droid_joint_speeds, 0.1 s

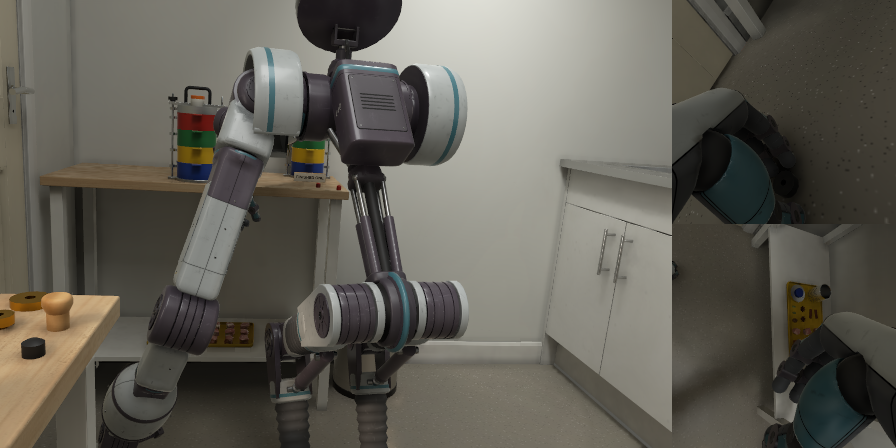R joints 127 -8 -97 125 -103 102 -93, 337 191 728, -18 -53 -83, 72 51 -48, 35, tips 21 31 153, 34 86 155, 9 86 154. L joints 13 18 9 58 8 -1 25, 273 536 22, 0 1 -100, -89 -46 -1, 39, tips 21 -28 154, 34 -87 155, 9 -88 154. Torso joints 223. Base. Camera -1094 407 1023, 93 -30 -20, -29 -95 7

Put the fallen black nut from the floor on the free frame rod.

[0.00, 0.00, 0.00, 0.00, 0.00, 0.00, 0.00, 0.71, 0.000, 0.000, 0.000, 0.000, 0.000, 0.000, 0.000, 0.000, 0.000, 0.03, 0.01, -0.02, -0.03, 0.01, 0.00, 0.01, 0.68, 0.000, 0.000, 0.000, 0.000, 0.000, 0.000, 0.000, 0.000, 0.000, 0.000, 0.000, 0.000, 0.00]
